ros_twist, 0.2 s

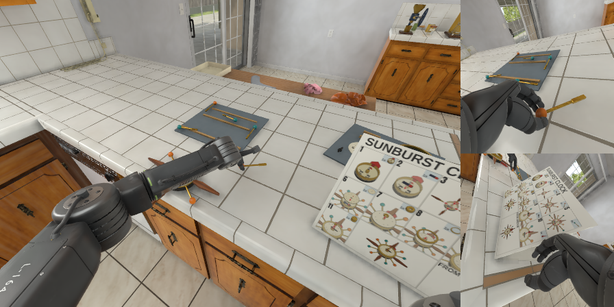R -19 -641 157, 0 0 -100, 100 0 0, 32, tips 13 17 104, 20 61 105, 5 62 106, -8 34 55, -18 32 50. L 589 -180 66, 0 -38 -92, -100 0 0, 15, tips 13 -24 105, 20 -52 105, 5 -53 105, -8 -33 50, -17 -32 46. Base. Head -14 42. Camera 133 -25 553, 72 -18 -67, -25 -97 0

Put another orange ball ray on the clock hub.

right_twist: {linear: {x: 0.000, y: 0.000, z: 0.000}, angular: {x: 0.00, y: 0.00, z: 0.00}}
right_gripper: {position: 0.032}
right_thumb: {thumb_x: 0.000, thumb_y: 0.000, thumb_z: 0.000}
right_index: {index_x: 0.000, index_y: 0.000, index_z: 0.000}
right_middle: {middle_x: 0.000, middle_y: 0.000, middle_z: 0.000}
right_ring: {ring_x: 0.000, ring_y: 0.000, ring_z: 0.000}
right_little: {little_x: 0.000, little_y: 0.000, little_z: 0.000}
left_twist: {linear: {x: 0.003, y: 0.239, z: 0.104}, angular: {x: -0.07, y: 0.05, z: 0.18}}
left_gripper: {position: 0.001}
left_thumb: {thumb_x: 0.000, thumb_y: 0.000, thumb_z: 0.000}
left_index: {index_x: 0.000, index_y: 0.000, index_z: 0.000}
left_middle: {middle_x: 0.000, middle_y: 0.000, middle_z: 0.000}
left_ring: {ring_x: 0.000, ring_y: 0.000, ring_z: 0.000}
left_little: {little_x: 0.000, little_y: 0.000, little_z: 0.000}
cmd_vel: {linear: {x: 0.000, y: 0.000}, angular: {z: 0.00}}
head: {pan: 0.00, tilt: 0.00}
